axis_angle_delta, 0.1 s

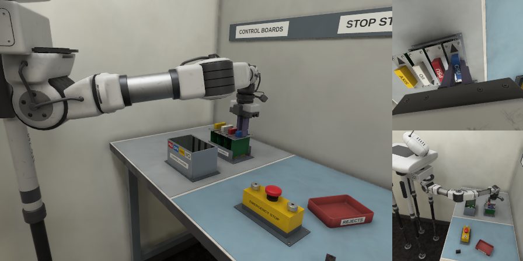R 831 233 111, -1 1 -100, 31 -95 -1, 15. Base. Camera 383 -584 399, 29 91 -30, 96 -29 3

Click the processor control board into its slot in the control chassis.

position: 0.0 0.0 1.6; rotation: 0.93 0.31 0.19 0.1; gripper: 0.0
base: 0.0 0.0 0.0
